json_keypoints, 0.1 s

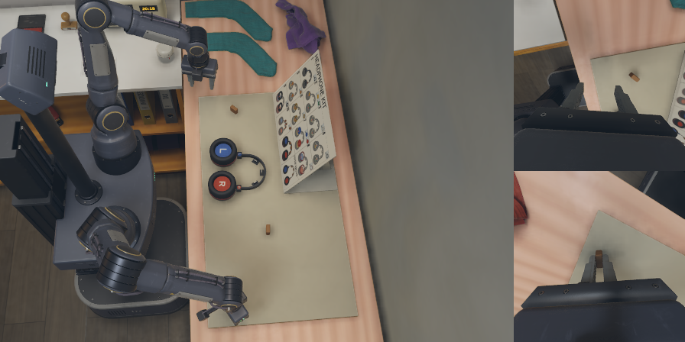R 413 -420 40, 0 0 -100, -50 87 0, 12. L 360 331 143, 0 0 -100, 97 -26 0, 58. Base. Camera 441 -787 1706, 4 44 -90, 100 -8 1
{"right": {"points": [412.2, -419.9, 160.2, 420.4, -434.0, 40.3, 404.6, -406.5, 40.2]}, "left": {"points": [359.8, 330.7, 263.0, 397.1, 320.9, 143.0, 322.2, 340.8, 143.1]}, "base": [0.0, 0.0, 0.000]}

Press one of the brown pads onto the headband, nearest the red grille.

{"right": {"points": [418.4, -393.7, 167.0, 424.8, -404.5, 47.0, 412.8, -383.7, 46.9]}, "left": {"points": [359.9, 330.7, 263.1, 397.1, 320.8, 143.0, 322.2, 340.7, 143.1]}, "base": [0.1, 0.1, 0.000]}
